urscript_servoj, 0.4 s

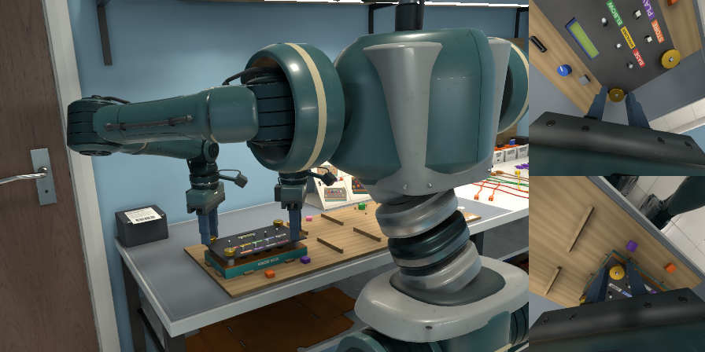R joints 70 12 -91 105 -110 90 43, 342 25 71, 0 0 -100, -77 64 0, 33. L joints 86 47 -106 105 82 -73 -76, 435 206 73, 0 0 -100, -69 72 0, 33. Torso joints 416. Base. Camera -488 539 448, 86 -45 -24, -48 -88 -6
servoj([1.2247, 0.2166, -1.5893, 1.8392, -1.9241, 1.5707, 0.7491]) # right
rq_move(178) # right
servoj([1.5078, 0.8203, -1.8446, 1.8395, 1.4386, -1.2798, -1.3332]) # left
rq_move(178) # left
set_torso([0.416])
set_base([0.000, 0.000, 0.0000])

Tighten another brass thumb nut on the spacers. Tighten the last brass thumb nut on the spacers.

servoj([1.3113, 0.2129, -1.6770, 1.8394, -1.8611, 1.4840, -0.1668]) # right
servoj([1.4841, 0.8200, -1.8158, 1.8386, 1.4225, -1.2992, -0.3905]) # left
set_torso([0.417])
